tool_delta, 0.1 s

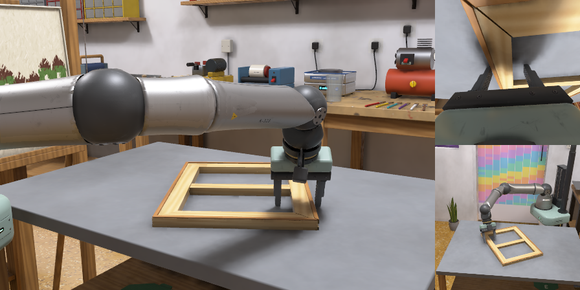R 157 322 929, 4 90 44, -100 0 9, 68. Camera 340, 0 22 98, 100 2 0

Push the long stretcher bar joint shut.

R500503500
